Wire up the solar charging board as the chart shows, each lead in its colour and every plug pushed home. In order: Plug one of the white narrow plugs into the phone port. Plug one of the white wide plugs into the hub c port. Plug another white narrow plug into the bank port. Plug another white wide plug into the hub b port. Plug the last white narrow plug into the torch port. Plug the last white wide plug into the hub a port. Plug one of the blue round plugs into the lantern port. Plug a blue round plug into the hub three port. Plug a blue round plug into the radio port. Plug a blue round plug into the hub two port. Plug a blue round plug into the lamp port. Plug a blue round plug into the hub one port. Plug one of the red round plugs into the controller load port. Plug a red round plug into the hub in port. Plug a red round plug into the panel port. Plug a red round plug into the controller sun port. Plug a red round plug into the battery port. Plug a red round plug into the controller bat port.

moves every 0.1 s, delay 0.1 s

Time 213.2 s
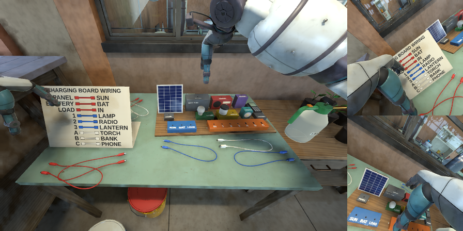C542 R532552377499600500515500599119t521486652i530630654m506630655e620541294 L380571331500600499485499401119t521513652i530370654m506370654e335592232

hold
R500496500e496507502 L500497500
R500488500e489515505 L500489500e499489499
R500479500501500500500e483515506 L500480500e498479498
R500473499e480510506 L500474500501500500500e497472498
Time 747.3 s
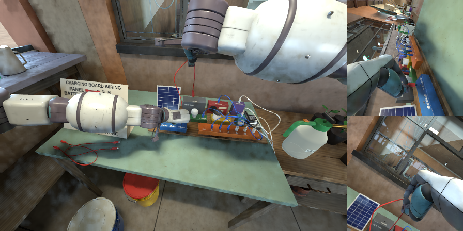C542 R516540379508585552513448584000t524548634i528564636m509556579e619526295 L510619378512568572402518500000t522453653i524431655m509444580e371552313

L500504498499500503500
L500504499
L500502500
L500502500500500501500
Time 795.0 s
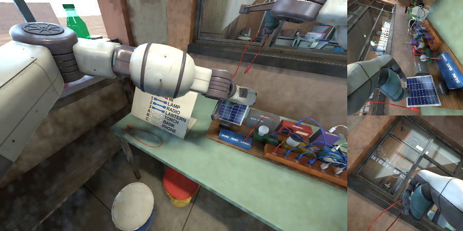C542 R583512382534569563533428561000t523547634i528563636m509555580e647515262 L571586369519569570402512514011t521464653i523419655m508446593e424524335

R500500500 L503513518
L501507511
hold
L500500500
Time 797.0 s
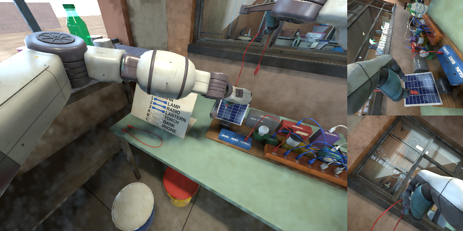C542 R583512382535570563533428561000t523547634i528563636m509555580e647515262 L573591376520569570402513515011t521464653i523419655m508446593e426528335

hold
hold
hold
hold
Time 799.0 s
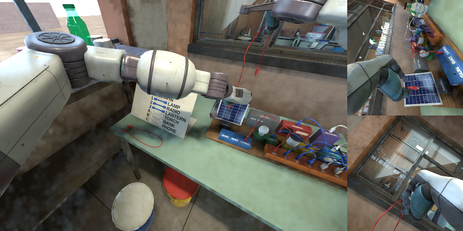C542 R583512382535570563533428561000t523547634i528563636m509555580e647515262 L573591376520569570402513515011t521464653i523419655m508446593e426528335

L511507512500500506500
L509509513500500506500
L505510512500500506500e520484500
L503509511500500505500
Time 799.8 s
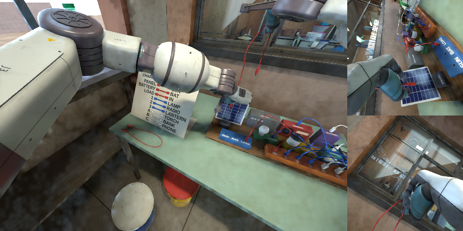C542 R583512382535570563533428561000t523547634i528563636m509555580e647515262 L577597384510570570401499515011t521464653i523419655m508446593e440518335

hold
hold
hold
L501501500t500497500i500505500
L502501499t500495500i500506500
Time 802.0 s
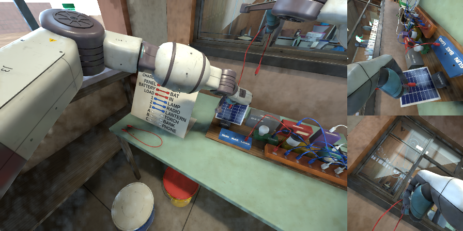C542 R583512382535570563533428561000t523547634i528563636m509555580e647515262 L578597384510571570401499515000t521455653i525432654m508446586e440518335

Li500504499
Lt500496499m500500499
R500502500 L500502500i501504499m500500499
R500515500e501504500 L500510500500500498500m500500498
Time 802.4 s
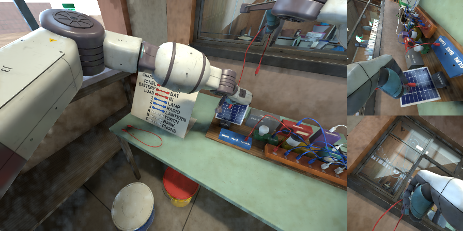C542 R583512382535570563533428561000t523547634i528563636m509555580e647515262 L578597384510571570401499515000t521455653i525432654m508445584e440518335

R500530500e502510500 L500521501500500495500
R501543501e504516499 L500530502500500493500t501495499i501505499
R501547502e503518500 L499535502500500493500m500499498
R501539501 L500531501500500493500t501494498i501506498
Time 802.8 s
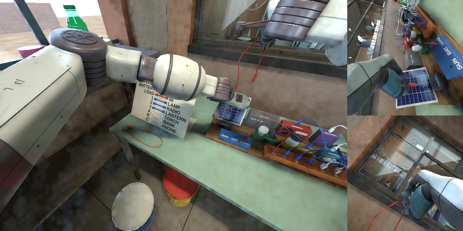C542 R583523382535570563534428561000t523547634i528563636m509555580e648520262 L578605385514570570401504515000t521454653i525432655m509445582e438530337

R500532499 L499530500500500493500t501492498i501508497m500499498
R499523499 L499524500501500493500
R499520500 L499520499501500495500m500500499
R500516500 L499515500501500496500
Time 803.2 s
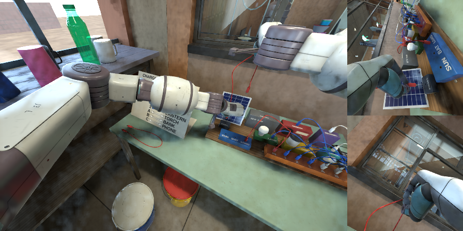C542 R583537382535569563533428561000t523547634i528563636m509555580e649526262 L578617385520569569402514515000t522454653i525433654m509444580e433549336

R501512500e500501500 L500511500500500497500
hold
L501501499
hold
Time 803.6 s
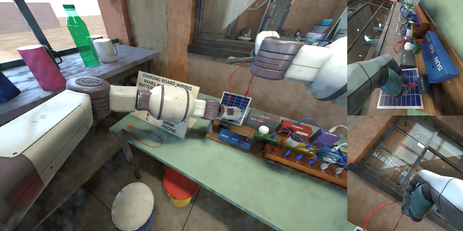C542 R583542382535569563533428561000t523547634i528563636m509555580e649527262 L578622384523568569403518515000t522454653i525433654m509444579e431557335

hold
hold
hold
L500500500
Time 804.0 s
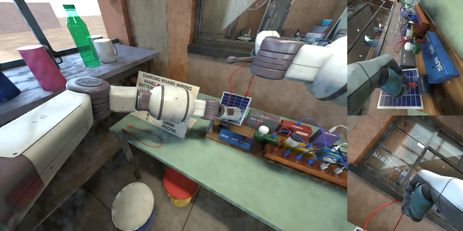C542 R583542382535569563533428561000t523547634i528563636m509555580e649527262 L578622384523568570403518515000t522454653i525433654m509444579e431557335

L500501500501500500500
L500503499503500500500
L500504498503500500500
L500504498503500500500
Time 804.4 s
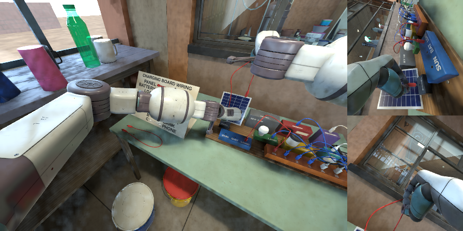C542 R583542382535569563533428561000t523547634i528563636m509555580e649527262 L578623384523566571403517515000t522454653i525433654m509444579e431559335

L500504499503500500500
L501504499
L501502501
L502502502
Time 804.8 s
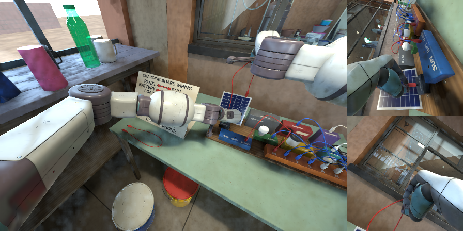C542 R583542382535569563533428561000t523547634i528563636m509555580e649527262 L578624384523564573403517516000t522454653i525433654m509444579e430563334

L502503502
L502503502
L501503502
L500503501
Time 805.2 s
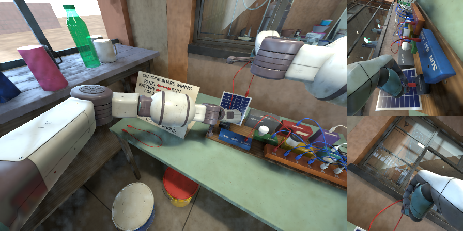C542 R583541382535569563533428561000t523547634i528563636m509555580e649527262 L579625385523564573403517516000t521454653i525433654m509444579e431563334

L499504500499500499500
L497505499499500498500
L497505499499500497500
L498504499
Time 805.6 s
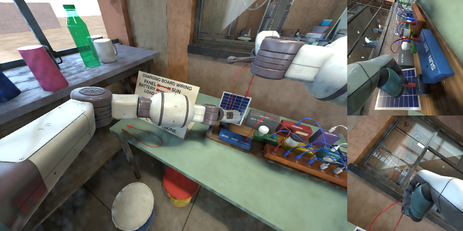C542 R583541382535569563533428561000t523547634i528563636m509555580e649527262 L578626385524564573403519516000t520453653i525432655m509444579e431565334

hold
hold
L500506500t502491497i501510497
L500507500t502489497i502512496
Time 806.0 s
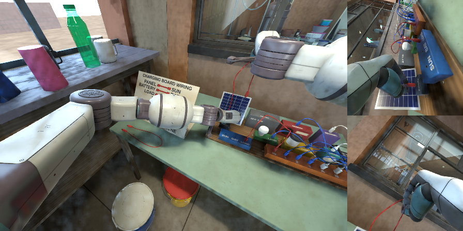C542 R583541382535569563533428561000t523547634i528563636m509555580e649527262 L578626384525564572403520516000t520453653i525432655m509444579e430567333

L499509500e500503499
L499509501499500499500t503489497e499504499
L499510501
L498511502499500499500
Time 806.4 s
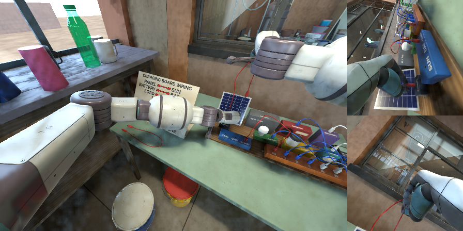C542 R583541382535569563533428561000t523547634i528563636m509555580e649527262 L579627384526564572404521516000t519452652i525431655m509444579e430568333

L498511502
L498510502499500499500
R500501501 L498508501499500498500
hold
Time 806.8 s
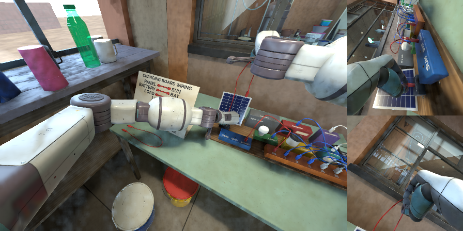C542 R583541382535569563533428561000t523547634i528563636m509555580e649527262 L578628384527564572404523516000t519451652i524431655m509444579e429570333

L499507501500500501500
L500506501500500504500
hold
L500506501
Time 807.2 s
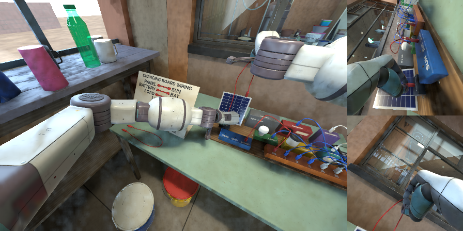C542 R583541382535569563533428561000t523547634i528563636m509555580e649527262 L578628384527564572404522516000t519451652i524431655m509444579e429570333

hold
hold
L500504501
L500502501
hold
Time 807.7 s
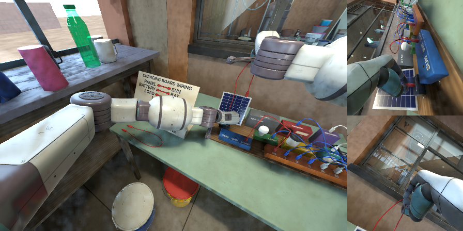C542 R583541382535569563533428561000t523547634i528563636m509555580e649527262 L578628384526564572404522516000t519451652i524431655m509444579e429569333

L499502501
hold
hold
L500500500
hold
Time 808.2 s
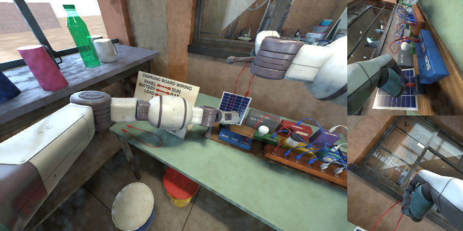C542 R583541382535569563533428561000t523547634i528563636m509555580e649527262 L578627384526565572404521516000t519452652i525431655m509444579e429568333

hold
hold
L500500500
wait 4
Lt503496498i501507497m500500502
Lt502506500i499495499m500501506
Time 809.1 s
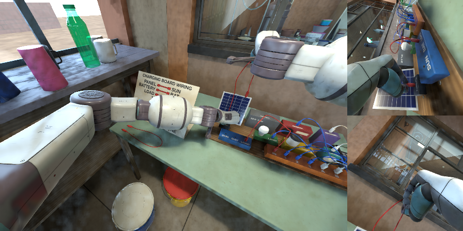C542 R583541382535569563533428561000t523547634i528563636m509555580e649527262 L578627384526565572404521516000t520452653i525432655m509444579e429568333

Lt501512501i498489500m500501508
Lt501512501i498487500
Lt501509501i499491501
Lt501503500i500497500m500500503
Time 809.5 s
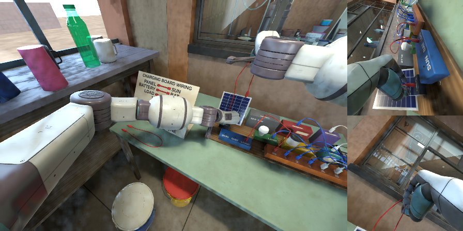C542 R583542382535569563533428561000t523547634i528563636m509555580e649527262 L578627384526565572404521516010t521463653i523421655m509445587e429568333

hold
Lm500500503
Lm500500503
L499499498
L497494492m500500502
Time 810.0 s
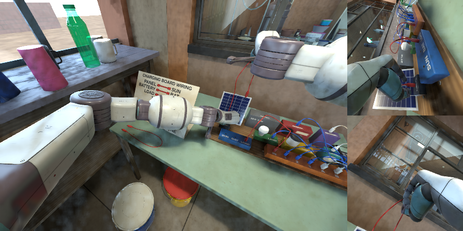C542 R583542382535569563533428561000t523547634i528563636m509555580e649527262 L578627384526565572404521516012t522465653i523419655m509445591e429568333

R499501499499500501500 L494487484
R496504496495500502500 L491477478m500500501
R493508493491500504500 L490470475500501501500
R489512490488501507500 L490464476500504502500
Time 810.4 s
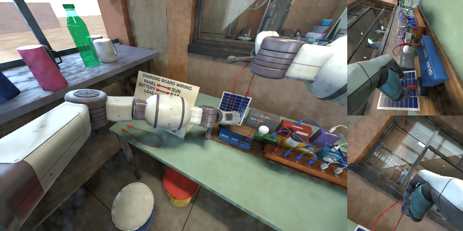C542 R583543381534572561534430563000t523547634i528563636m509555580e649527262 L576623379526565572404521516012t522465653i523420655m509446592e425566333

R487516489485501508500 L490462478499506503500e487451505
R486518488483500509500 L490460479499507504500e488444504
R487517488483500509500 L490461479499507504500e489443502
R487518487483500509500 L490466478498506504500e490448500
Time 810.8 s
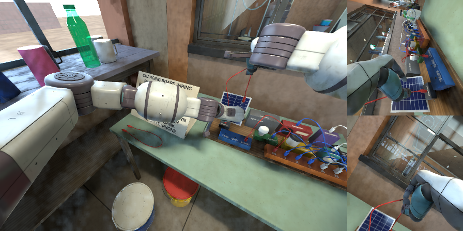C542 R577549377525585546541447574000t523547634i528563636m509555580e647526264 L572607370529565570404518523012t522465653i523420655m509446593e420550334

R486517487483500509500 L489471477498506504500e491454498
R486517488483500509500e495497507 L488479477498505503500e489461496
R487516489484500508500e496497508 L489485478499504502500e492471496
R489514490486500508500e495498506 L491490481499504502500e492478496
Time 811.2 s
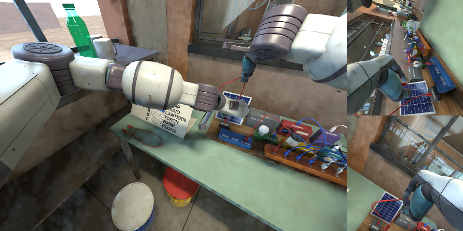C542 R571558370512597522547475585000t523547634i528563636m509555580e645525268 L567594359532567567406514531012t522465653i523420655m509446593e414529333

R491515491487500507500 L492494485499503502500
R493511494489500506500 L496495492
R493511494491500504500
R494507496493500503500
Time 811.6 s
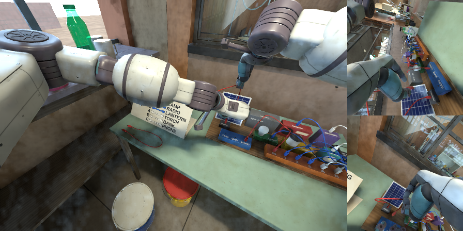C542 R567563366504600507548492587000t523547634i528563636m509555580e644526269 L564592354533568565407512534012t522465653i523420655m509446593e412526333

R496505497495500503500 L500500500
R498503498
hold
hold
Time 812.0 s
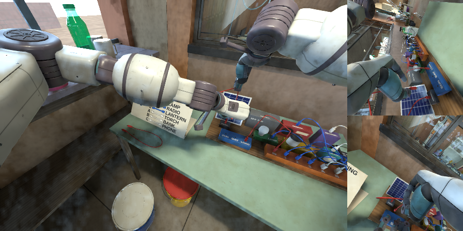C542 R565565364500600500548500587000t523547634i528563636m509555580e643527270 L564592354533568565407512534012t522465653i523420655m509446593e412526332

hold
hold
hold
hold
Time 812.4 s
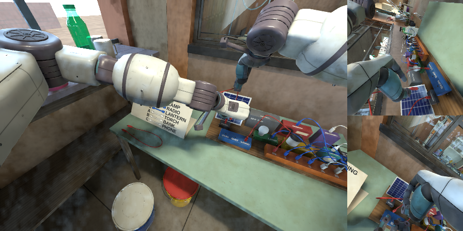C542 R565565364500600500548500587000t523547634i528563636m509555580e643527270 L564592354533568565407512534012t522465653i523420655m509446593e412526333

hold
hold
hold
hold
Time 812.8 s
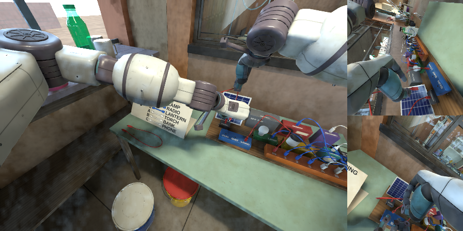C542 R565565364500600500548500587000t523547634i528563636m509555580e643527270 L564592354533568565407512534012t522465653i523420655m509446593e412526333

hold
hold
hold
hold
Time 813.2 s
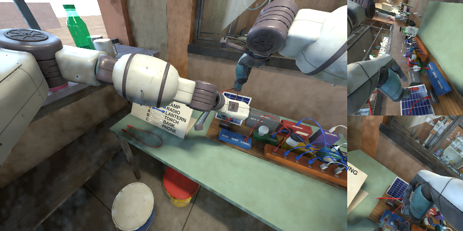C542 R565565364500600500548500587000t523547634i528563636m509555580e643527270 L564592354533568565407512534012t522465653i523420655m509446593e412526333

L504503505
L507507510
L509511513
L508512514500501500500
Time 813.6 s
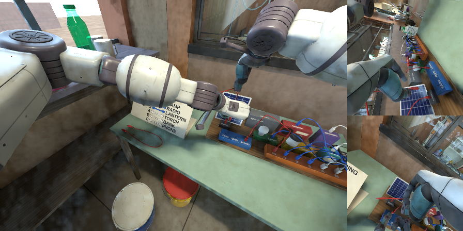C542 R565565364500600500548500587000t523547634i528563636m509555580e643527270 L566594356533569565407512534012t522465653i523420655m509446593e414527333

L507511513
L505509510
L504508507499500500500
L502507506
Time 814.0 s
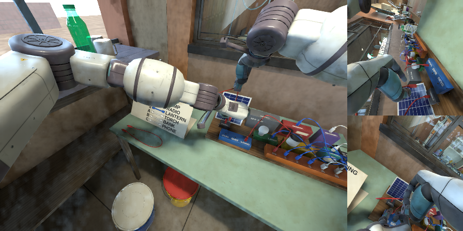C542 R565565364500600500548500587000t523547634i528563636m509555580e643527270 L569598361533569565407512535012t522465653i523420655m509446593e417529334

L501504504
hold
hold
hold
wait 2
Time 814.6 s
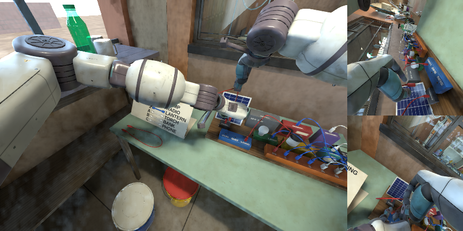C542 R565565364500600500548500587000t523547634i528563636m509555580e643527270 L569600362533569564407512535012t522465653i523420655m509446593e418530334

L499500499
L498500499
hold
hold
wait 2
